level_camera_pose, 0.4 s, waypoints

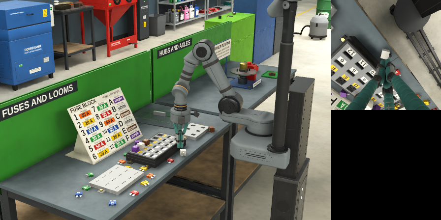R 74 997 2173, 0 100 0, 89 0 -45, 2. Base. Camera 1875, 0 35 94, 100 0 0
R518749793500600500589500455002 B500500500

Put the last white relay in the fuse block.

R522754795500600500590500456000
